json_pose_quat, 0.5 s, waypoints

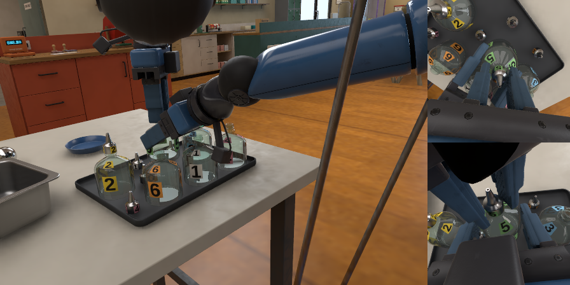R 500 168 83, 71 48 -52, 56 -83 0, 64. L 501 169 126, 0 0 -100, 89 -45 0, 28. Base. Camera -109 255 282, 90 -28 -34, -32 -95 -5
{"right": {"position": [0.500, 0.168, 0.083], "rotation": [0.142, -0.834, -0.255, -0.468], "gripper": 0.064}, "left": {"position": [0.501, 0.169, 0.126], "rotation": [0.002, 0.851, 0.525, 0.000], "gripper": 0.028}, "base": [0.000, 0.000, 0.000]}

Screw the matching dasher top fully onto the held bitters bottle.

{"right": {"position": [0.501, 0.168, 0.083], "rotation": [0.143, -0.836, -0.253, -0.466], "gripper": 0.054}, "left": {"position": [0.502, 0.169, 0.126], "rotation": [0.002, 0.672, 0.740, 0.001], "gripper": 0.001}}
